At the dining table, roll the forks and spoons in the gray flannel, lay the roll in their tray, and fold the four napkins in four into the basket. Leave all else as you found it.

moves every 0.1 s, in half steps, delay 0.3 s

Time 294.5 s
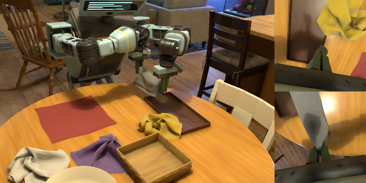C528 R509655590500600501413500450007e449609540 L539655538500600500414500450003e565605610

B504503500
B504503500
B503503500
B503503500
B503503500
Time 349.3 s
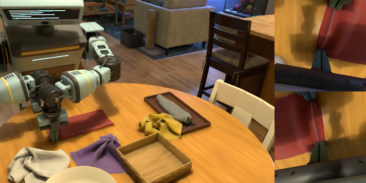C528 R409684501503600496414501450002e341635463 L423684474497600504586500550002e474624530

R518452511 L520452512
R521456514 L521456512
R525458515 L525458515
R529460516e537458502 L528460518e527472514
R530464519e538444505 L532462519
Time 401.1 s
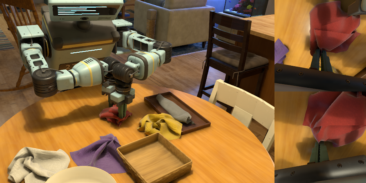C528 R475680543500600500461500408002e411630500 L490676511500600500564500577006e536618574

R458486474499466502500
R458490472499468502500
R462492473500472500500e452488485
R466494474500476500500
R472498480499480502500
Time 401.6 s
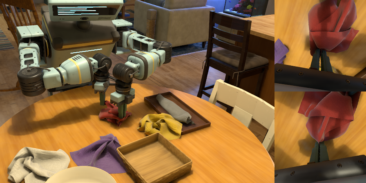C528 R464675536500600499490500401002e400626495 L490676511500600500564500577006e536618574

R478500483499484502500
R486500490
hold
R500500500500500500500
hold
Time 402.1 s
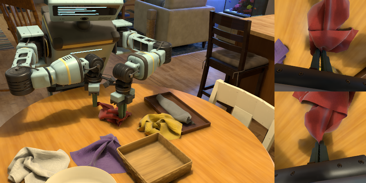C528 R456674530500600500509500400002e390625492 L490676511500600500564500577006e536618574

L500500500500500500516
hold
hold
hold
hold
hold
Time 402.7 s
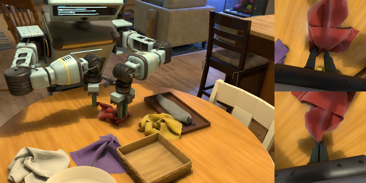C528 R456674530500600500509500400002e389625492 L490676511500600500564500577022e536618574

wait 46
L501482502500496500500
L501462504500490500500
L501450511500484500500
L505450518500478500500e509466511
L509462521500472500500
L511478522500468500500
L514486525502468501500
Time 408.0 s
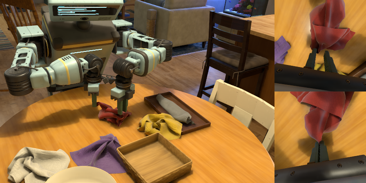C528 R456674530500600500509500400002e389625492 L491670512500600500559500581022e537615574

L518488526502468501500
L520490526500468500500
L517492528500468500500
L517494528500468500500
L517496528500468500500
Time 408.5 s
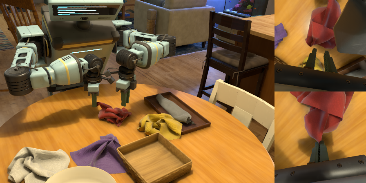C528 R456674530500600500509500400002e389625492 L493663518500600500537500593022e541610579

L513496527500468500500
L509498525500466500500e515488521
L509502525500466500500e515494521
L507506527502468501500e514500518
L507510527502468501500e514502518
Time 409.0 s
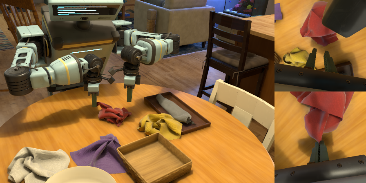C528 R456674530500600500509500400002e389625492 L498661526500600500504500600022e547610586

L505514528502468501500
L503514526500468500500
L501516525500470500500
L500516523500474500500
L501514519500478500500
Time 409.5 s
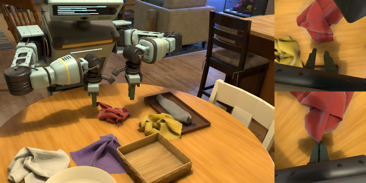C528 R456674530500600500509500400002e389625492 L500663533500600500474500596022e551609591

L500512515500482500500
L499510510500486500500
hold
L499500502
hold
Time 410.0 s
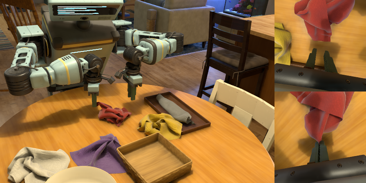C528 R456674530500600500509500400002e389625492 L500667539500600500452500588022e553611595

hold
L492510498
L482522497
L474532497
L472538496e489512480
L474544495
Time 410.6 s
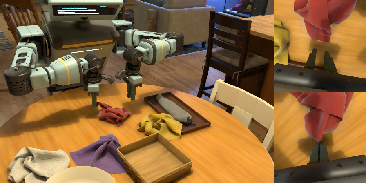C528 R456674530500600500509500400002e389625492 L499668539500600500450500586022e553611595

L482544497
L488542499
L492536500
L494528498
L498520499
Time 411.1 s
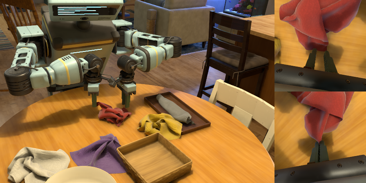C528 R456674530500600500509500400002e389625492 L493678538500600500450500586022e550616590

L500510500
L499506502
hold
hold
L500506500502500501496
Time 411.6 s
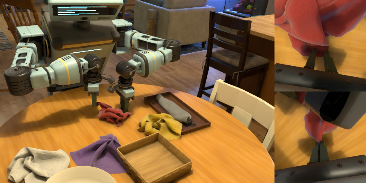C528 R456674530500600500509500400002e389625492 L492684538500600499450501586022e550620589

hold
L499506502500500500496
L499506502500500500496
hold
L500506500500500500496
hold
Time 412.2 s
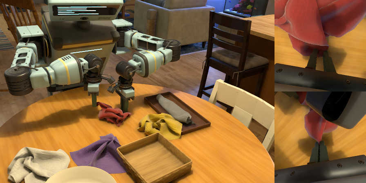C528 R456674530500600500509500400002e389625492 L492684538500600500450500586015e549620588

L500506500500500500497
hold
L502506501500500500497
hold
hold
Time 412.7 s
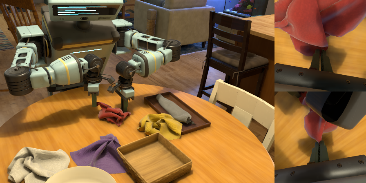C528 R456674530500600500509500400002e389625492 L492684538500600500449500586006e549620588

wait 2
R497492497500494500500 L499484502
R493482494500490500500 L499462502
R490470491502486501500 L499438502e499462502
R487462488502484501500 L499426504502500501500e501456504
R483452485504482501500 L498420506506500502500e499454504
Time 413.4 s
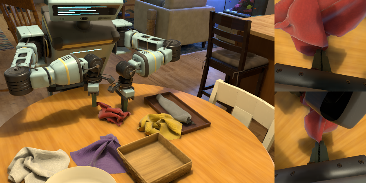C528 R456673530500600500511500401002e388625492 L492683538500600500449500586002e550619589

R482444484505482504500 L500420506506500502500
R482438483505484504500 L500420506505500504500
R480432482505484504500e479450500 L500420506507500504500
R478428481507482504500e473440501 L500420508507500504500
R478426483508482502500e474434505 L500420508505500504500e498484501
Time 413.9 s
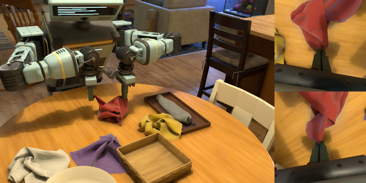C528 R452662526499600503525503403002e384619491 L491664539499600502449498586002e549609590

R477426485508484502500e475438508 L501422511508500502500e493464504
R479424486505486504500e476434512 L499422510508502502500e490450506
R476426489507490504500e480442513 L499422512507500504500e488456505
R477424492509492505500e484452512 L499422512509500505500e489466503
R479424492509494505500e485450517 L501422513509500505500e487466501
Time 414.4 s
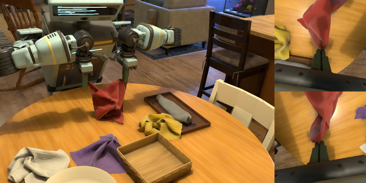C528 R447643521496600508540509409002e377604492 L492643541495600508449491586002e548600591

R478424490509494505500e487450517 L498424514509500505500e487466503
R478424490509496505500e492462514 L498424516509500505500
R479428492509496505500e499470512 L498426516509500505500
R483436493507496504500 L500436515507500504500
R485444494505496504500 L501448513507500504500
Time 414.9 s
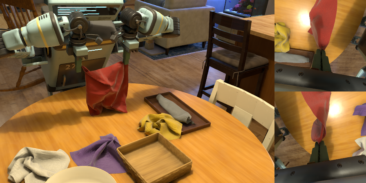C528 R441622518491598515546518413002e373590496 L491622545491598515450482585002e545590592

R488456497505496504500e499476512 L499460510
R492470498e492472514 L498472508504500501500
R496484499502498501500e495482509 L499484504
Re497494503
hold
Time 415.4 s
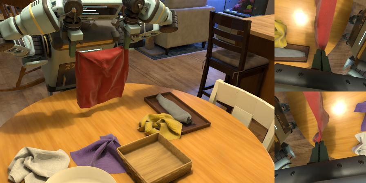C528 R436606517487597522548525416002e372583499 L491606548487597521451475584002e542583592

hold
hold
hold
hold
hold
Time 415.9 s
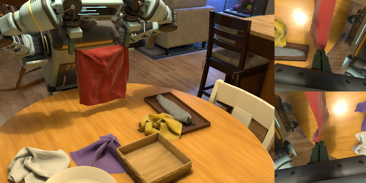C528 R436604516487597522549526417002e372580500 L491604548487597522451474583002e541582592

hold
hold
hold
hold
hold
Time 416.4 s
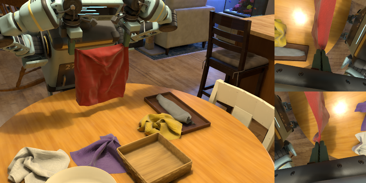C528 R436604516487597522549526417002e372580500 L491604548487597522451474583002e541582592

hold
hold
hold
hold
hold
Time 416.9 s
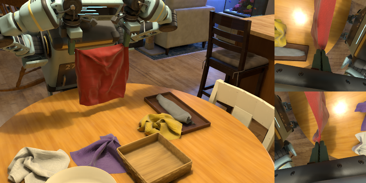C528 R436604516487597522549526417002e372580500 L491604548487597522451474583002e541582592

hold
hold
hold
R492504506500498508500e498486508 L497504512503500503500
R483508516500496516500e500472515 L494508523507500504500
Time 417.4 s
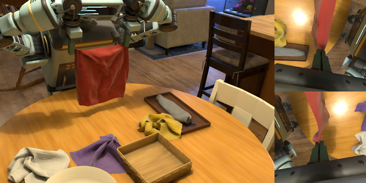C528 R436604516487597522549526417002e372580500 L491604548487597522451474583002e541582592

R478510525498494520500e500464521 L493510531509500505500
R476512527497492524500e503458526 L490512535509500505500
R475510522497494524500e505460526 L491510533509500507500
R478508519498494520500e504466524 L492508529507500504500
R481506515500496516500e503476519 L494508521507500504500
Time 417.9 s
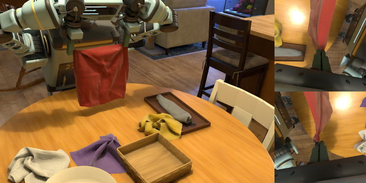C528 R434605519479595522549529418002e372576503 L490605552485596525451471582002e543583593

R487504511501496513500e504482514 L496506515
R493502504e502490507
L501500504502500501500
hold
hold
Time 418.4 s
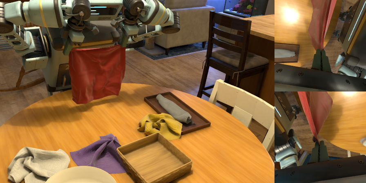C528 R428607524460590519547537420002e373568509 L487607559481593532453463580002e545585595

hold
hold
hold
hold
hold
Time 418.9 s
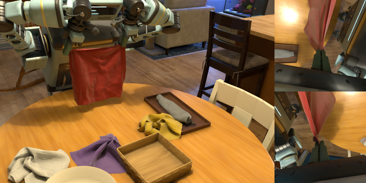C528 R428607525459590519547538420002e373567509 L487607560480593532453462580002e545585595

hold
hold
hold
hold
hold
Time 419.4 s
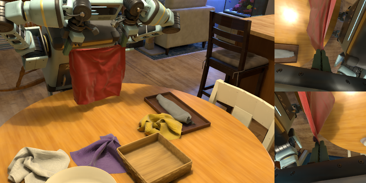C528 R428607525459590519547538420002e373567509 L487607560480593532453462580002e545585595

hold
hold
hold
hold
hold
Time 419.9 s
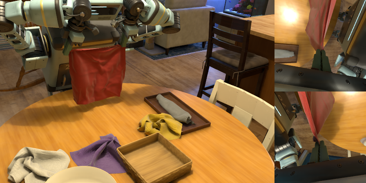C528 R428607525459590519547538420002e373567509 L487607560480593532453462580002e546585595

R502518494501502498500e497518487 L505516495
R503534488502502494500e495536474 L508534492
R508548479502502494500e495540472 L513548483499502498500
R514554473500502494500 L516554473
R518554466497502495500 L522554467497500497500e507522496
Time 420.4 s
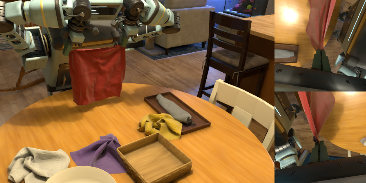C528 R428609524460590519547537420002e373568508 L487608559480593532453462580002e546586595

R522550458495500495500 L526550459495500496500e502508499
R526546453495500496500 L529546454495500495500e498496499
R526544451495500496500 L530544452495500495500
R527542449493500496500 L530542452493500496500
R527544449493500496500e519520491 L530544452493500496500
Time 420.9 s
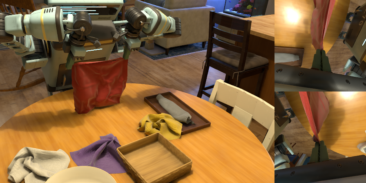C528 R431621518464591519547535419002e374577502 L491620553481593530453465581002e547591594

R528544452493500496500e519510497 L530544452493500494500
R526544451493500496500e519510497 L530544452493500494500
R527542449491500495500 L530544452493500494500
R527542449491500495500 L531542450493500494500
R529540448491500495500 L531540450493500496500e492510485
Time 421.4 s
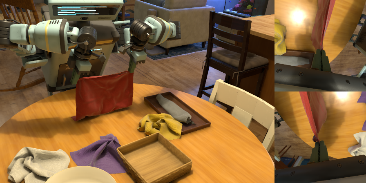C528 R439633505467593514549529418002e379582500 L499633540485596525452471583002e547595591

R530540446491500493500 L531538448491500495500e492510485
R530538446491500493500 L534536447490500493500
R530536446491500495500 L532536447490500493500
R530534446489502495500 L532534447490500493500
R530530446490502493500e527516499 L533532449491500493500
